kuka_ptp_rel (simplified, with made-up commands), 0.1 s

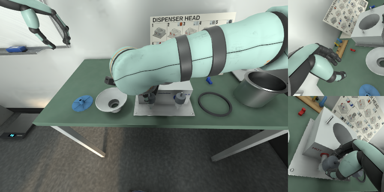R joints 133 32 -88 103 118 -115 157, 509 45 104, -1 0 -100, 94 -35 -1, 29, tips 12 17 104, 21 59 106, 5 59 106. L joints 103 94 -41 100 138 -105 47, 529 311 286, 0 0 -100, -91 42 0, 26, tips 12 -20 104, 21 -58 106, 5 -59 106. Torso joints 101. Base. Camera 258 16 392, 65 14 -75, 15 -99 -5

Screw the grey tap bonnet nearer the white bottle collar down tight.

R: PTP_REL {A1 -0.12, A2 0.13, A3 0.13, A4 0.10, A5 -0.13, A6 0.07, A7 -0.33}
R: GRIP(14.2)
R: SET_thumb({thumb_x -0.8, thumb_y -4.8, thumb_z 1.3})
R: SET_index({index_x 0.4, index_y 3.2, index_z 1.7})
R: SET_middle({middle_x 0.2, middle_y 3.1, middle_z 1.3})
L: GRIP(26.2)
